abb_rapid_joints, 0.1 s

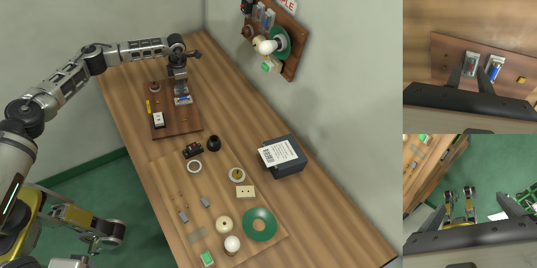R joints 149 45 -117 106 -48 97 -126, 352 -196 331, 0 0 -100, 0 -100 0, 110. L joints 65 75 -63 58 -96 88 0, 407 616 53, 0 0 -100, 32 -95 0, 32. Torso joints 349. Base. Camera 576 -224 933, -6 57 -82, 100 9 -1
T_ROB_R: MoveAbsJ [148.7,44.5,-116.6,105.9,-47.6,97.2,-125.8], vmax, fine, tool0;
T_ROB_R: g_MoveTo 110.0;
T_ROB_L: MoveAbsJ [64.8,74.9,-63.1,57.6,-96.5,88.4,-0.2], vmax, fine, tool0;
T_ROB_L: g_MoveTo 32.2;
Set_torso [349.2];
Set_base [0.0,0.0,0.0];

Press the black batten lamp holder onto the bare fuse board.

T_ROB_R: MoveAbsJ [148.7,44.6,-116.6,105.9,-47.6,97.2,-125.8], vmax, fine, tool0;
T_ROB_L: MoveAbsJ [66.0,76.1,-62.5,61.7,-96.7,90.8,2.4], vmax, fine, tool0;
